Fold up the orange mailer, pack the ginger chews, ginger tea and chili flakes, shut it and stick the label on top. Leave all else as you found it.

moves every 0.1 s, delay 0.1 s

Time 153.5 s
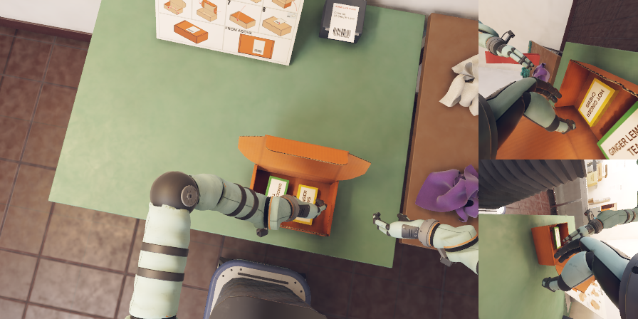C579 R595807272490586550401498483044t513511604i518567606m504568605e637711216 L539815279513589544404500528048t513492605i517431605m503430606e459720271

R489490539504485500500e483512529 L448496508501510499500t500489499i500507500m500505499e441504495
R491491539504485500500e479515529 L447499508501511499500t500498500i501500500m500501500e442508491
R492492539504485501500e476517530 L447500509502511499500i500499500
R491492539504485501500 L446501508502510499500
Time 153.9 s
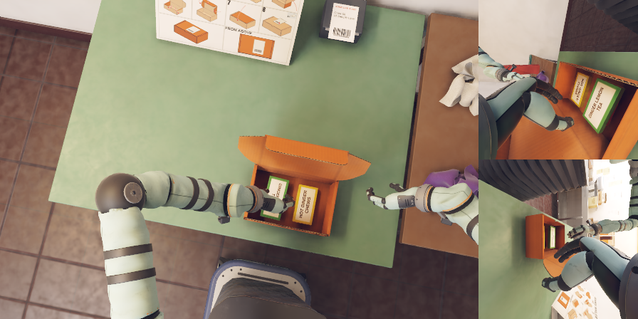C579 R590803290477583550408499460044t513511604i518567606m504568605e628717229 L517813282522587544409501542040t513486605i518434605m503433605e434723266

R492493529503488500500 L446499508502510499500
R495496513 L447500508502510499500
L448499510501510499500
L449497512501510499500
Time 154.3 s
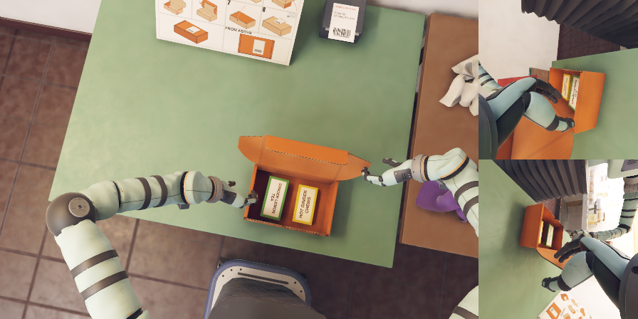C579 R587802300469582548415499447044t513511604i518567606m504568605e621721235 L497814285529586543416501554043t513489605i518433605m503433605e417726258

R501498498 L464493520502510499500
L489487533502510499500
L510483542502510499500
L522481543502510499500
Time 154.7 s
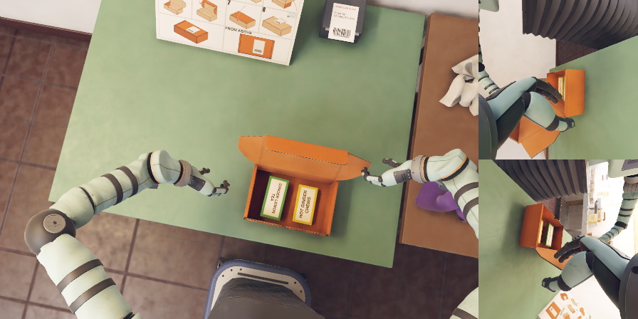C579 R587801300470582549415500448044t513511604i518567606m504568605e621721235 L482811294537584540425501567043t513489605i517433605m503433605e410729253

L526481541502510499500
L526481539502510499500
L520484529502507500500
L510491512
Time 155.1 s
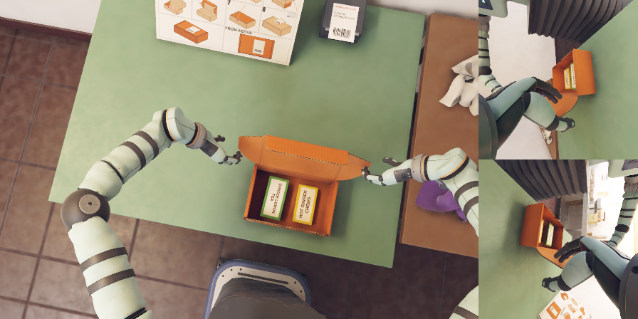C579 R587802300470582549415500448044t513511604i518567606m504568605e621721234 L492803314545582535437501578043t513489605i518433605m503433605e427731263

L502497501501500500500
R499498498
hold
R493501499 L505501497
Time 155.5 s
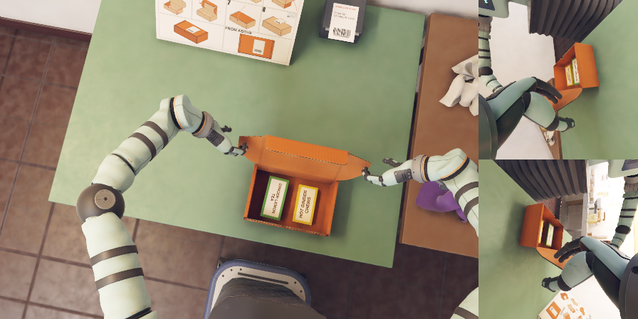C579 R587801300470582549415500448044t513511604i518567606m504568605e622721234 L495801317545582535439500579043t513489605i518433605m503433605e431732265

R481506499 L516506493
R473508500 L524508490
R471507501 L526508489
R476504499500505500500t500502500i500498500m500499500 L520504490500496500500t500498500i500501500m500501500
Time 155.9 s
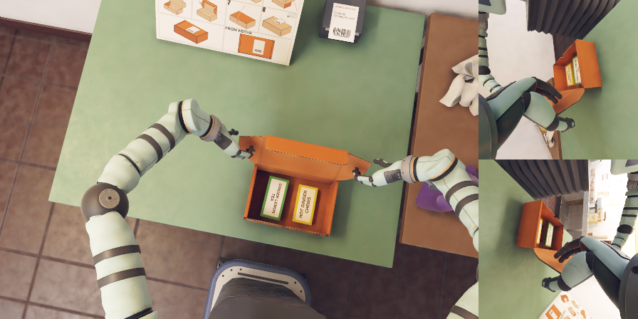C579 R580804300470582549415500448044t513511604i518567606m504568605e619722236 L501804315545582535439500579043t513489605i518433605m503433605e433733266

R487499496500512500500t500508499i499495499m500497499 L510499492500489500500t500492499i500505500m500503499
R495495494500516500500t500501500i500495500m500499500 L502495493501484500500t501483497i500510499m500506499
R498494494500516500500t501513499i500493499m499497500 L500494493501483499500t502472493i500517497m500509498
R499494494500516500500t502524495i500486497m500493499 L499494494500484499500t502469490i500519495m500513497
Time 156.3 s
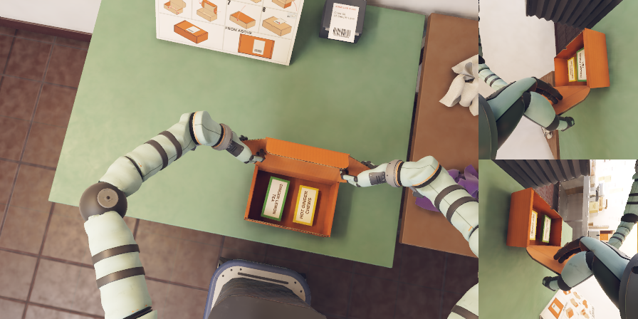C579 R574805300478582553408500461039t513514604i518563605m504566605e621720235 L506805313540582541428499570036t514484604i517438605m503434605e431732265

R499494495500517500500t503533489i499481494m500489497 L499495494500484500500t501480493i500512496m500512496
R498495494501516500500t502524491i499486495m500488496 L499495493500484500500t500488496i499514495m500515496
R498495493501516500500t500510497i499486496m500486497 L499494492500484500500t500497501i499509498m500511498
R497494492500516500500i500487496m500488497 L500494491500484501500t501492498i499509497m501512497
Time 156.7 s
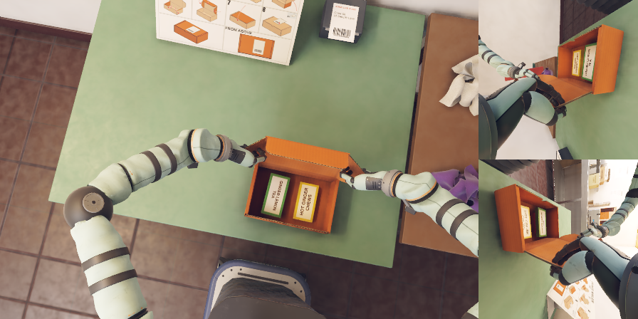C579 R573803297491582557401500484007t514536599i517552603m504560604e626717231 L506803310529582549414500551005t513464600i518451602m503443603e426727263

R496494490500515500500t502510496i500486495m500487496 L500494490500485501500t503490496i500508497
R495494490500514499500t503514494i500486494m500487495 L501493489500486500500t503486493i500510495m501512495
R494493490500513499500i499488494 L503493488500487500500t503485493i500512495m500514495
R491494492500511500500t504518492i499486494m500485495 L505494489500489501500t504482492i499514494m500516494
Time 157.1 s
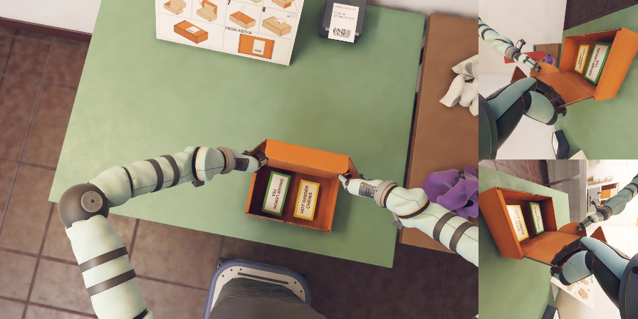C579 R571801294503582557400499506004t512535601i518547602m504556604e629716227 L506801306518582554405501530004t512465601i517453602m504445604e427718263

R489495494500509500500t505519491i499486494 L508495490500491501500t504484493i499512496m500514495
R489496495500507500500t505520490 L508496491500493501500t504486494i500509497m499511496
R489496496501506500500t505520491i496491497 L508496492501494501500t505482492i501510496
R492497497501504500500t505522490i496491496m500491497 L506496494t504481491i500510495
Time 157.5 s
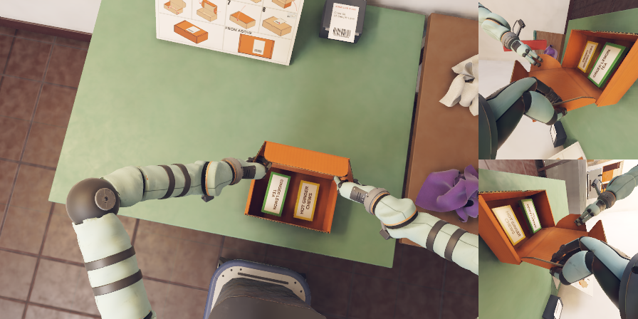C579 R568800291511582556402499520000t512534602i521542601m504550603e630718226 L509800302510582556401500517000t512466602i516456602m504452603e434710265

Ri497489495 L503497496500499500500t504480491i500512494m500506498
R498498499t505518493i499489495m500494499 L501498498t503483493i501511495m501505499
Rt504510497i498494498m500497500 Lt503485494i500510496m501504499
Rt505517492i497490495m500495498 Lt503478489i498514493m501507497
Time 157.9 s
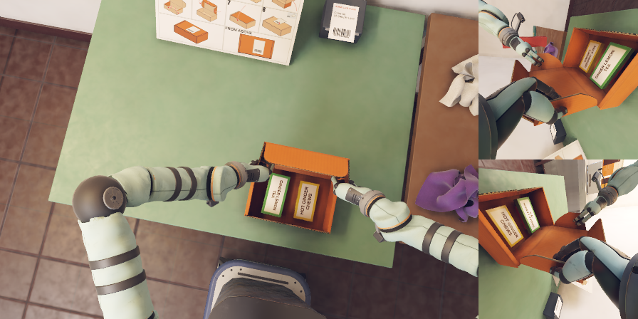C579 R566799291513582556403499524000t512534603i519543603m504547603e630719226 L511799301508582557401500514000t514466602i518456603m503454603e437708265

Lt503476487i498515492
Rt505519491i500489494 Lt503475487i499517491m500509496
Rt505517492i501490495
Lt504475487
Li499517491
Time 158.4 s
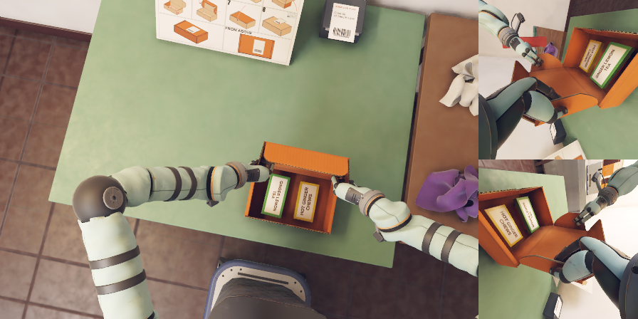C579 R566799291513582556403499523000t512534603i517543603m503547604e630719226 L511799301508582557401500514000t513465603i517456603m503454604e437708265

Lt503480491i500513493m501506497
R496500495502501499500 L502500494503499500500t503483493i499512495m501505498
R491502488507501497500 L505502486508498499500i500512494
R491505482511501497500t505520490i500488494 L505503480511498498500t504479490i502514493m500506497
R493505480513501497500t505523488i499486493m501495497 L501505478513499498500t504476487i501516491
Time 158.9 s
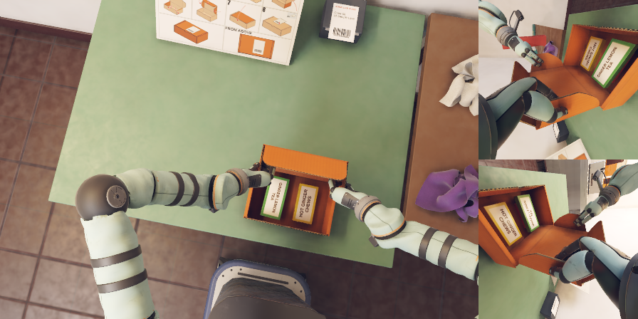C579 R564800288516578561403500524000t513534603i517544603m503546603e631723225 L512800298507577563401500512000t513466603i517456604m504455604e438709266

R495506481513501497500t506526486i501484491m501494497 L498506479513500498500t503473485i499517490m500507496
R495507482513500497500m500495497 L497508481513500498500i498517490
R495509483513500496500t505527486i499482490m500493497 L496509483513500498500
R495511484513500496500 L496511483513500498500i499518490e499528502
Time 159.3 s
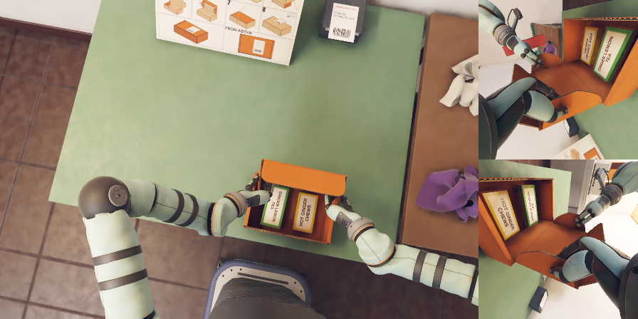C579 R562803281519564575403500525000t513535603i516544603m504545603e636737219 L511803290508564577401500511000t514466603i517456604m504456603e437717267

R496514485512500497500 L497513485513500498500
R497516486512500497500 L498515487512500498500
R497516488512500497500 L498516488512500498500
R497517489512500496500 L498516488513500499500i499518489m500505497
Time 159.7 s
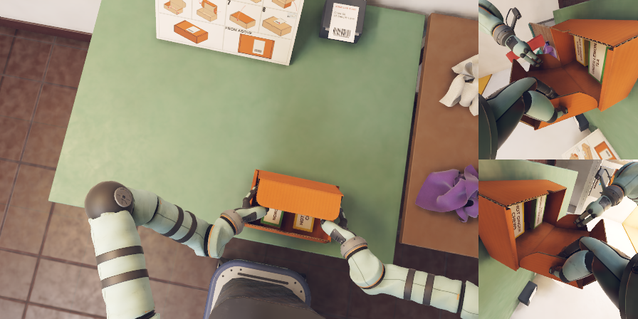C579 R561808274522548585403500525000t513535603i517544603m504544603e636750213 L510808284510548587401500511000t514466603i517456604m504456603e436730267

R498515489512498497500t505527485i499481490m500495498 L496515489512502499500
R501514489510494498500 L494514491510506498500e500520496
R502511492507493498500 L495510494507507498500e501510498
R501506496 L497505497
